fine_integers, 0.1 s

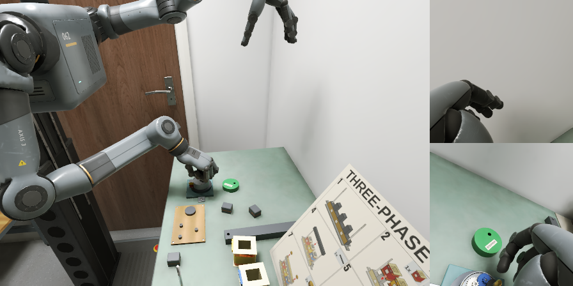R 432 -92 61, 0 12 -99, 95 -32 -4, 8, tips 17 29 108, 25 64 109, 6 44 74, -13 40 66. L 631 -109 485, 0 -1 -100, -100 0 0, 96, tips 17 13 122, 29 -106 123, 6 -107 125, -18 -107 121. Camera 450 -728 550, 4 87 -49, 100 -8 -6
43219,-9209,6121,-24696,-17728,-1099,798,1708,2915,10804,2546,6362,10936,560,4364,7431,-1313,4043,6612,63099,-10881,48497,22212,-22202,112,9600,1686,1263,12196,2906,-10596,12349,560,-10688,12459,-1799,-10703,12099

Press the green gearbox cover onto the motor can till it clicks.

43289,-9581,8259,-24693,-17733,-1077,810,1700,2929,10803,2500,6374,10931,560,4370,7446,-1317,4044,6646,63087,-10898,48499,22211,-22205,112,9600,1683,1260,12197,2905,-10594,12350,560,-10686,12460,-1800,-10705,12098
